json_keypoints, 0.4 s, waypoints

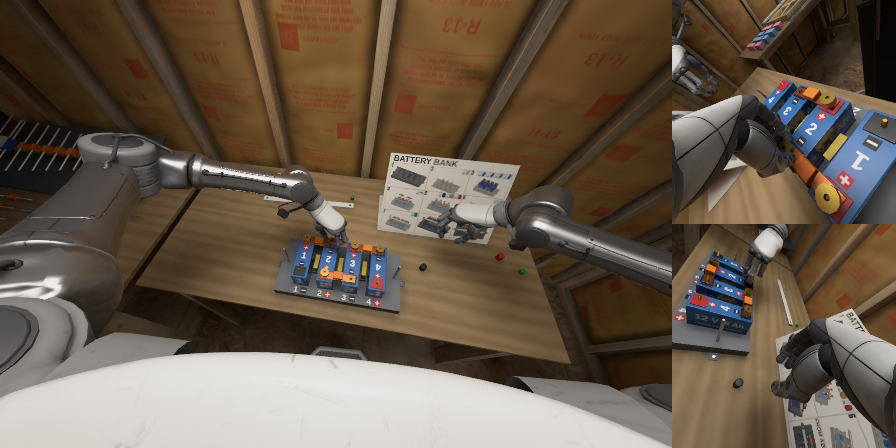R 504 -302 193, 1 0 -100, 55 83 1, 29, tips 15 28 134, 26 73 135, 7 73 135, -11 44 71. L 494 57 127, 1 0 -100, 41 91 1, 15, tips 16 -35 133, 25 -65 134, 6 -68 135, -11 -47 60. Base. Head 5 55. Camera 125 4 760, 57 5 -82, 9 -100 0
{"right": {"points": [503.5, -302.0, 313.1, 491.0, -321.9, 193.0, 517.9, -281.5, 193.3], "thumb": [14.9, 28.3, 134.4], "index": [25.7, 73.1, 135.2], "middle": [6.6, 73.0, 135.2], "ring": [-10.9, 43.6, 71.2]}, "left": {"points": [493.1, 56.6, 247.2, 501.7, 72.6, 127.3, 487.2, 40.9, 127.1], "thumb": [16.1, -35.1, 133.0], "index": [25.2, -64.7, 134.4], "middle": [5.7, -67.6, 135.2], "ring": [-10.7, -46.5, 60.3]}, "base": [0.0, 0.0, 0.000], "head": [0.093, 0.961]}

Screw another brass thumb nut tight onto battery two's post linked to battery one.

{"right": {"points": [504.8, -301.0, 313.0, 492.3, -320.9, 192.9, 519.1, -280.6, 193.2], "thumb": [15.1, 28.3, 134.4], "index": [26.0, 73.4, 135.7], "middle": [6.4, 73.6, 135.2], "ring": [-11.0, 43.6, 70.4]}, "left": {"points": [495.5, 55.5, 247.3, 504.6, 58.2, 127.3, 485.0, 52.7, 127.4], "thumb": [19.1, -69.2, 118.1], "index": [23.2, -49.7, 128.4], "middle": [5.7, -46.6, 125.2], "ring": [-10.7, -46.9, 60.3]}, "base": [0.1, 0.2, 0.000], "head": [0.095, 0.961]}
